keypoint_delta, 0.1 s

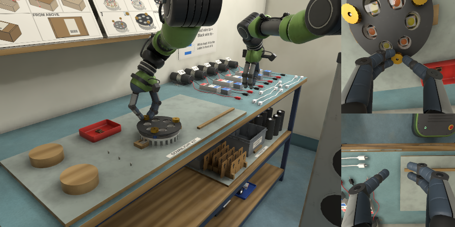R 327 293 1047, 0 100 -1, -59 0 -81, 36, tips 0 -27 146, 12 26 147, -12 26 147. L -84 348 842, 3 100 1, -85 3 -52, 15, tips 0 17 144, 12 -14 146, -12 -16 146. Base. Camera 425, 0 38 93, 100 0 0

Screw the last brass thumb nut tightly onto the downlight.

R500500500502500504497500497t500499500i500500500m500500500 L500500502507499520488500478t500488496i500509497m500510496 B500500500
